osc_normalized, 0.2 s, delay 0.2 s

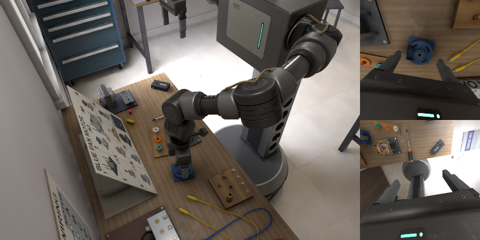R 356 -149 375, 0 0 -100, 0 -100 0, 110. L 552 192 56, 0 0 -100, 36 93 0, 92. Base. Camera 819 681 895, -33 -59 -74, -85 53 -5

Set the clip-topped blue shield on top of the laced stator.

[0.000, 0.000, 0.000, 0.000, 0.000, 0.000, -1.00, -0.001, -0.008, -0.088, 0.000, 0.000, 0.000, -0.68, 0.000, 0.000, 0.000]
